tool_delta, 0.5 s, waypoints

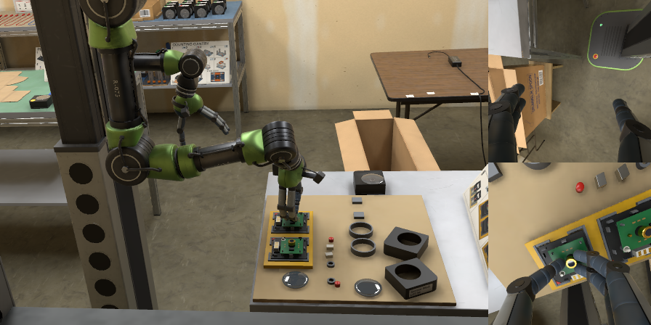R 72 775 1247, 0 100 -1, -40 -1 -92, 12, tips 0 -15 145, 12 14 146, -12 13 146. L -171 732 1646, 34 94 -4, -94 34 11, 126, tips 0 75 145, 12 -74 147, -12 -74 147. Base. Camera 1762, -3 45 89, 100 6 0

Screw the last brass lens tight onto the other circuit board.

R501499499502500447488t500509497i500493498m500492497 L500500500499500500500 B500500500
